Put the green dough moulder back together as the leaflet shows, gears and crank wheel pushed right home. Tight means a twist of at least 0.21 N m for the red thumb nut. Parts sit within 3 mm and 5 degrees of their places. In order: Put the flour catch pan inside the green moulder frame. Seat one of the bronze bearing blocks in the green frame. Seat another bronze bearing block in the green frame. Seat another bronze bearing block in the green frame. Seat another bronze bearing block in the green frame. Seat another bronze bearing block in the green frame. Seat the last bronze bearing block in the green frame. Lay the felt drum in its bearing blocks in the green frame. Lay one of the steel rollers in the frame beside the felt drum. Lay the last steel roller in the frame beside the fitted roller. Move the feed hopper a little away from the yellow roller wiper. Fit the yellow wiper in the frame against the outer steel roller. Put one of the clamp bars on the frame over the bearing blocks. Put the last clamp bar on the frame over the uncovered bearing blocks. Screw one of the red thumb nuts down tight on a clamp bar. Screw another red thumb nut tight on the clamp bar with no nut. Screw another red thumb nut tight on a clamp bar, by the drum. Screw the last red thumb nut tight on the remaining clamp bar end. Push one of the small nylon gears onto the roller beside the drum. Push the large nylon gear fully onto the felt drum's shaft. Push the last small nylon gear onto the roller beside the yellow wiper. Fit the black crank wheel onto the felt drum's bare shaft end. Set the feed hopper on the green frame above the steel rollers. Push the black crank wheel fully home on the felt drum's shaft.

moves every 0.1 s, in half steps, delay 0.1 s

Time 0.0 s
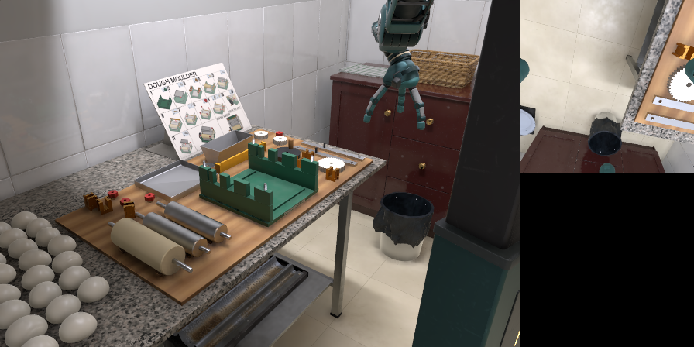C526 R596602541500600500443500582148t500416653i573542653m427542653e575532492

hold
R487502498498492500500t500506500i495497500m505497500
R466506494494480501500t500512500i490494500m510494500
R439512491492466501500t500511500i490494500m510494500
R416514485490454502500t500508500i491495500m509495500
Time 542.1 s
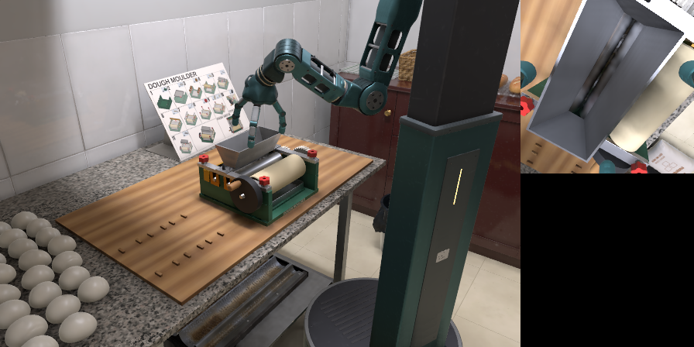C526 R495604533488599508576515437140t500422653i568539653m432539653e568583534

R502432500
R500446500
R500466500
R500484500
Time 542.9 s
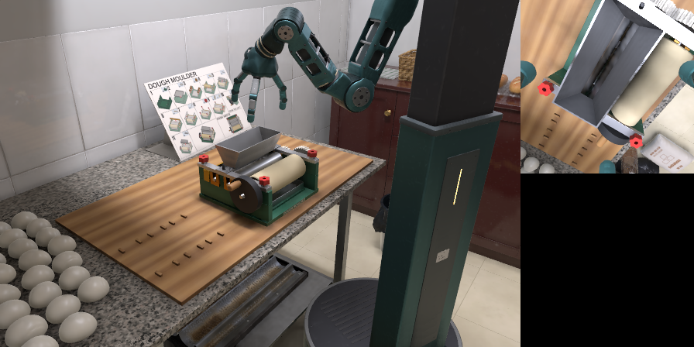C526 R496590533488599508576514437140t500422653i568539653m432539653e561581531

R498512466511484492500t500506502i490494503m510494503
R496516446518474486500t500500499i499499500m501499500
R497520431521468484500t500501501i496498501m504498501
R498524423525464483500t500512501i484491501m516491501
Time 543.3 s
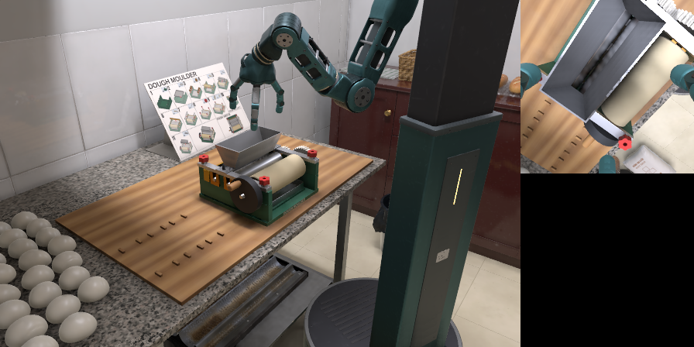C526 R495593523495598519587513453130t500425653i563536654m437536654e560580526

R499526421525462483500t500501500i500500499m500500499
R499526421526460485500i506504498m493504498
R499528421526460485500
R500532425526460485500t500498499m495503499
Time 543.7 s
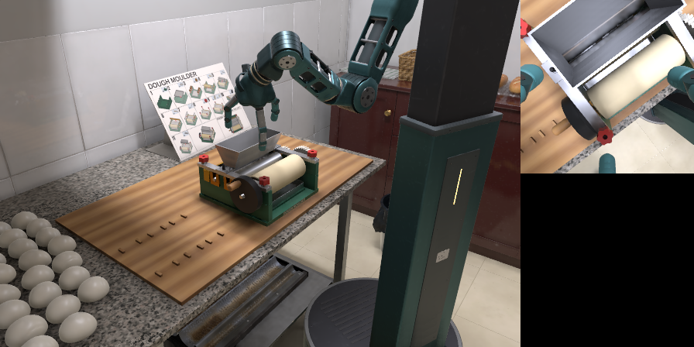C526 R495599506499593538598508482129t500426653i562536653m437536653e559577517

R502536426526460487500
R501542431526460489500
R500548435527462491500
R497552442527460493500
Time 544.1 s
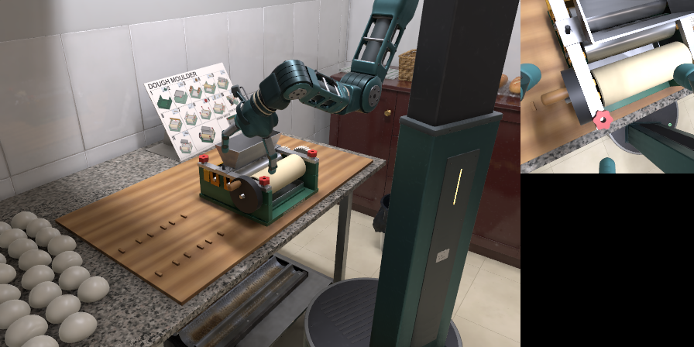C526 R495607492494583555599500512131t500426653i564537653m436537653e560574509

R492554447528460497500
R489556455528460499500
R487560462528460499500
R486558468526460499500
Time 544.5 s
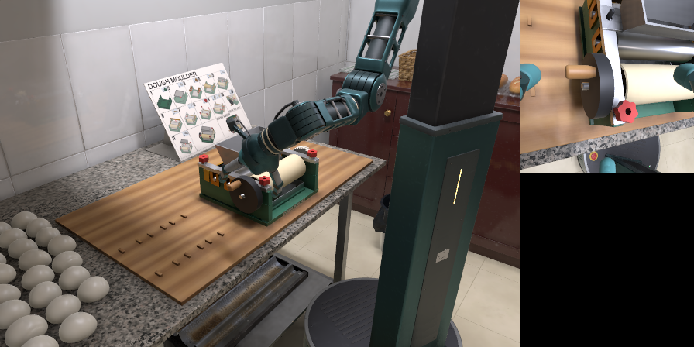C526 R493617483480571567593492536131t500426652i564537653m436537653e561572503

R485554472522462500500
R486542480518468501500
R489530486513476502500
R495516493506486501500
